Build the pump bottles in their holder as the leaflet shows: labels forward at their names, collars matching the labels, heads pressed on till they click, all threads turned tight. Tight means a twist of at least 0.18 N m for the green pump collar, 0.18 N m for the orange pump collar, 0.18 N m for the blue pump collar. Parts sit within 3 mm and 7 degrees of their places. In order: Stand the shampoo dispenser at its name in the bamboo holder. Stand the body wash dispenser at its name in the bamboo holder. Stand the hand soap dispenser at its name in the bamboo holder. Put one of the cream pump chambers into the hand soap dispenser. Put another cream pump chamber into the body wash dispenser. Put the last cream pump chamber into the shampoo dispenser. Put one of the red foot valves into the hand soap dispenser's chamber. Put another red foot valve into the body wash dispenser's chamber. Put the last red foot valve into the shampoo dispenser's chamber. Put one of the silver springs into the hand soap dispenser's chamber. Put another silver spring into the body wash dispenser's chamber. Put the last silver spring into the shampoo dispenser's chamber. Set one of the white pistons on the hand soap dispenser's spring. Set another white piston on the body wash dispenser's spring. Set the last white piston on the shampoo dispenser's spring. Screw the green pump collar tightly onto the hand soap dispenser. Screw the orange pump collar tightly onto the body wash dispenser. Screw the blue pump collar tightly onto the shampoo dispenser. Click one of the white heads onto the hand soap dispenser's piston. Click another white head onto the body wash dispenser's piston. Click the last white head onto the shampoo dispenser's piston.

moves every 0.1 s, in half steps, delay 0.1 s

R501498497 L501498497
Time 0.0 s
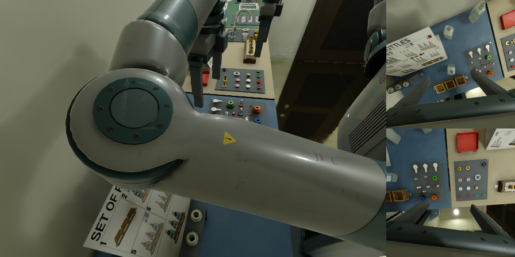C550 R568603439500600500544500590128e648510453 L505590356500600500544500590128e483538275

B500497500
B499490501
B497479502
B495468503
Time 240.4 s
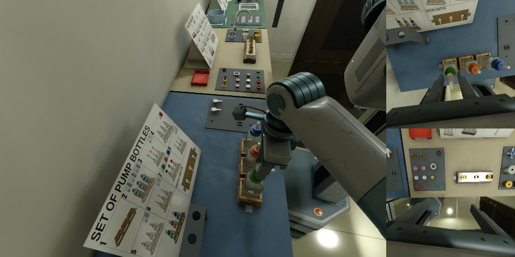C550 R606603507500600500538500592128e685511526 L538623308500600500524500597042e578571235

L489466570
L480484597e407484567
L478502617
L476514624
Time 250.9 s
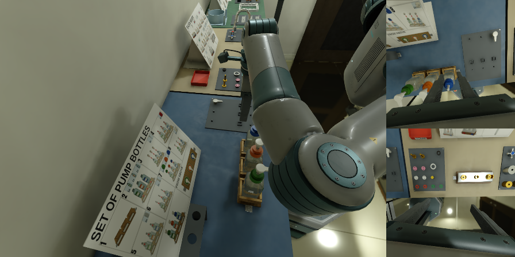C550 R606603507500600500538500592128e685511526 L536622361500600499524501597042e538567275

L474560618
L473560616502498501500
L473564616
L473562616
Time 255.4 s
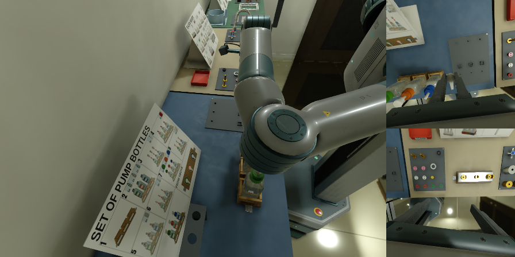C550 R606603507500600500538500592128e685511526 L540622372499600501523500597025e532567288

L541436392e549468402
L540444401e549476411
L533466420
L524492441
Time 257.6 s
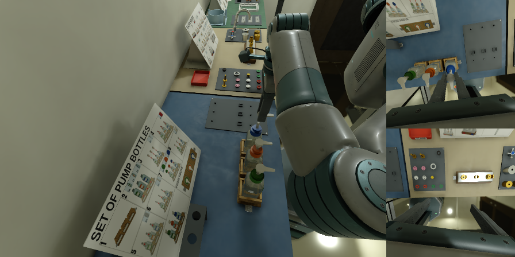C550 R606603507500600500538500592128e685511526 L548619351500600500523500597025e543567268

L502538499
L502530499
L502524499
L502524499
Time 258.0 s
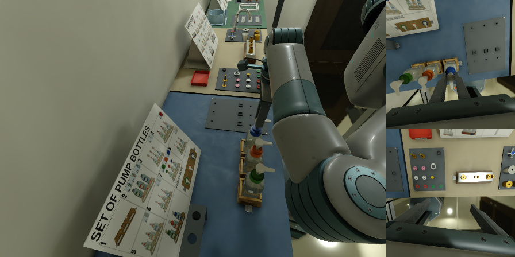C550 R606603507500600500538500592128e685511526 L548624351500600500524500597025e543569267

L502522499
hold
hold
hold
L503510497500500500517
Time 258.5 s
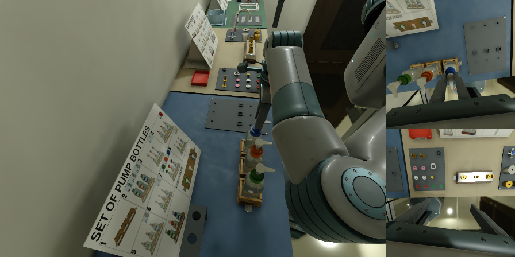C550 R606603507500600500538500592128e685511526 L548626351500600500524500597025e543570267

hold
hold
L502496499
hold
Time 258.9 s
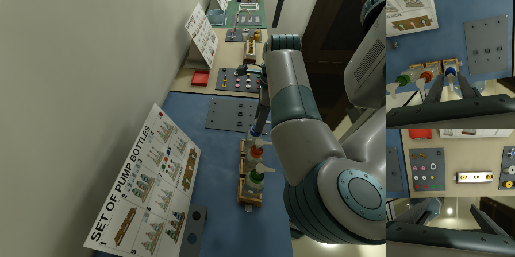C550 R606603507500600500538500592128e685511526 L548627351500600500524500597042e543571267

L502494499
L500482500
L502466499
L505444509e491470513
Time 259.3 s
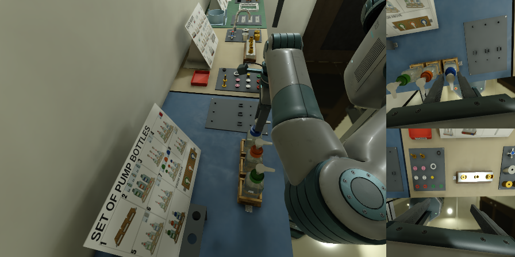C550 R606603507500600500538500592128e685511526 L548626351500600500524500597042e543571267

L509428522e483456528
L511418538
L514420554
L515432560
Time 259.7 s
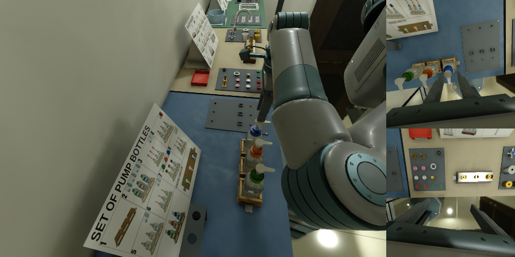C550 R606603507500600500538500592128e685511526 L550613355500600500524500597042e539562275

L514444556
L512460542
L509476524
hold
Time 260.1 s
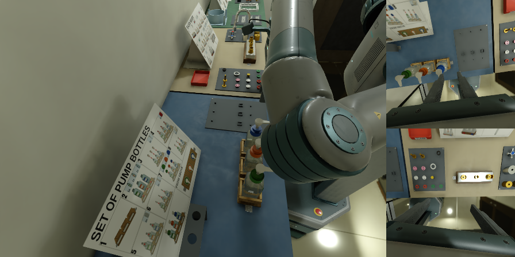C550 R606603507500600500538500592128e685511526 L552604365500600500524501597042e535556285

L502496501
hold
hold
hold
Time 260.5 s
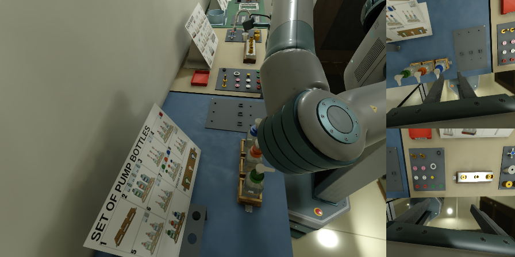C550 R606603507500600500538500592128e685511526 L552603366500600500524500597042e535556285

hold
hold
hold
hold
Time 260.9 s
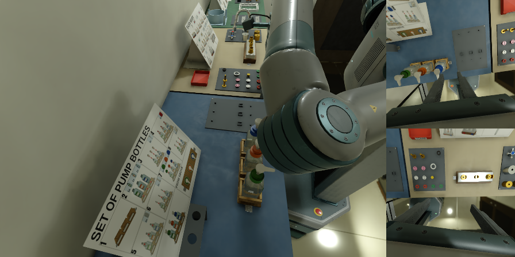C550 R606603507500600500538500592128e685511526 L552603366500600500524500597042e535556285

hold
hold
hold
hold
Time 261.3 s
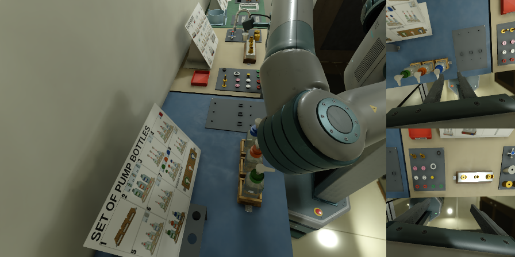C550 R606603507500600500538500592128e685511526 L552603366500600500524500597042e535556285

done
